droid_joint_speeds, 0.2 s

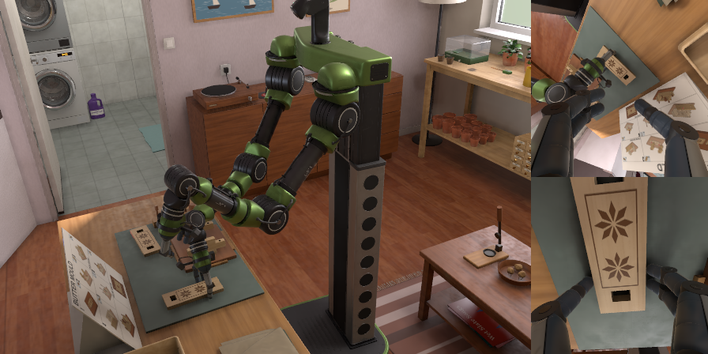R joints -36 37 50 37 -69 111, 560 200 865, 0 0 -100, 12 -99 0, 73, tips 0 -45 146, 12 45 147, -12 45 147. L joints 17 42 93 2 -110 -148, 644 340 1154, -7 -40 -92, 72 61 -32, 41, tips 0 30 145, 12 -28 147, -12 -28 147. Torso joints 679. Base. Camera 746 1570 1996, -26 -84 -47, -94 32 -5

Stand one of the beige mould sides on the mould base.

[0.00, 0.00, 0.00, 0.00, 0.00, 0.00, 0.58, 0.000, 0.014, -0.005, 0.000, -0.021, 0.000, 0.000, -0.021, 0.000, 0.00, 0.00, 0.00, 0.00, 0.00, 0.00, 0.67, 0.000, 0.000, 0.000, 0.000, 0.000, 0.000, 0.000, 0.000, 0.000, 0.000, 0.000, 0.000, 0.00]
